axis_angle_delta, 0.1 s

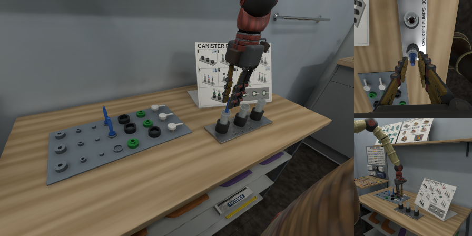R 551 -139 146, 0 0 -100, -98 -19 0, 26. Base. Camera 156 201 397, 76 -29 -57, -32 -95 6

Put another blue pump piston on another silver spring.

position: 0.0 0.0 0.4; rotation: -0.22 -0.97 -0.13 0.1
base: 0.0 0.0 0.0
